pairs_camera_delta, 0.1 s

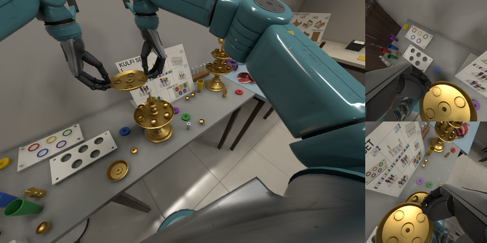R -138 -180 444, -56 72 42, 71 14 69, 0, tips 17 54 119, 24 65 125, 6 64 124. L -245 -140 411, 55 30 78, 70 -67 -24, 0, tips 17 -56 118, 24 -64 125, 7 -65 124. Base. Head -24 50. Camera 530, 0 -65 -76

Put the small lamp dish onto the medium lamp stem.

R: position x=-7 y=+4 z=-6 rotation rx=-0.3 ry=-1.0 rz=+0.0 thumb thumb_x=+0 thumb_y=+2 thumb_z=-1 index index_x=-1 index_y=-10 index_z=-3 middle middle_x=-1 middle_y=-9 middle_z=-3 | L: position x=+9 y=-2 z=+0 rotation rx=+0.6 ry=+0.9 rz=+0.0 thumb thumb_x=+0 thumb_y=-1 thumb_z=+0 index index_x=-1 index_y=+9 index_z=-2 middle middle_x=-1 middle_y=+7 middle_z=-2
